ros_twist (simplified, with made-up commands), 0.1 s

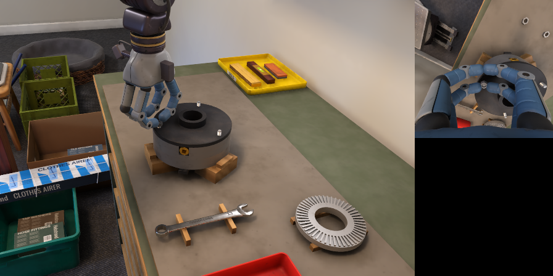R 743 225 107, 0 0 -100, 84 55 0, 0, tips 18 -7 131, 18 6 131, -18 12 130, -18 -12 131. Base. Camera 617 -377 483, 31 77 -56, 94 -35 4

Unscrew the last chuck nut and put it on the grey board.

twist: {linear: {x: -0.017, y: -0.021, z: -0.001}, angular: {x: 0.00, y: 0.00, z: 1.95}}
gripper: {position: 0.000}
thumb: {thumb_x: 0.000, thumb_y: 0.000, thumb_z: 0.000}
index: {index_x: 0.000, index_y: 0.000, index_z: 0.000}
middle: {middle_x: 0.000, middle_y: 0.000, middle_z: 0.000}
ring: {ring_x: 0.000, ring_y: 0.000, ring_z: 0.000}
cmd_vel: {linear: {x: 0.000, y: 0.000}, angular: {z: 0.00}}
